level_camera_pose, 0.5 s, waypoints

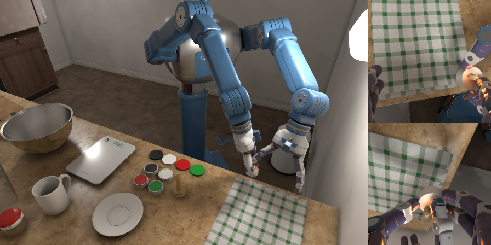R 193 566 538, 29 95 -15, 21 9 97, 29, tips 0 -22 145, 12 25 146, -12 24 147. L 252 563 504, -32 91 -27, -78 -9 62, 126, tips 0 75 145, 12 -74 147, -12 -74 147. Camera 658, -2 58 81, 100 3 0
R548642384529595485521509597029t500500500i500500500m500500500 L563641376468591473422491562126t500500500i500500500m500500500

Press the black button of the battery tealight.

R549642384529595485521509597014t500520492i500484495m500482495 L563641375468591473422491562126
